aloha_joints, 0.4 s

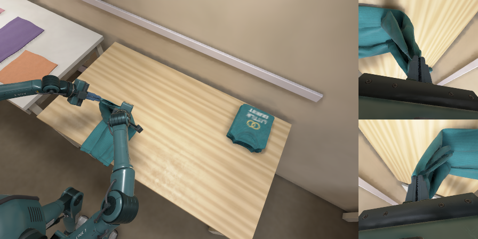R joints 120 26 -120 77 -62 43 125, 638 -79 1012, 48 41 -78, -85 -1 -53, 2. L joints 116 30 -114 79 -67 45 126, 635 88 1007, 47 -43 -77, 85 0 52, 3. Torso joints 299. Base. Camera 337 -503 1844, 42 20 -89, 48 -87 3
[2.022, 0.519, -1.996, 1.371, -1.165, 0.782, 2.202, 0.03, 2.089, 0.453, -2.098, 1.344, -1.075, 0.745, 2.181, 0.01, 0.299, 0.000, 0.000, 0.000]

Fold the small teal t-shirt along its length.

[1.967, 0.457, -1.957, 1.218, -1.126, 0.818, 2.110, 0.04, 2.027, 0.405, -2.057, 1.195, -1.039, 0.788, 2.089, 0.00, 0.299, -0.026, 0.002, 0.000]
